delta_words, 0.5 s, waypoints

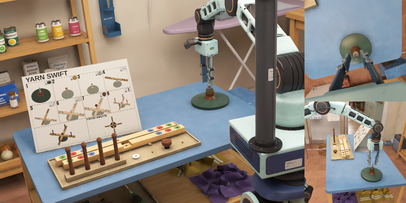R 171 745 1875, 0 100 1, -41 -1 91, 37. Camera 1677, -4 40 91, 100 9 0

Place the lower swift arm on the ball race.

R left 118 up 46 near 93 tipaway 0
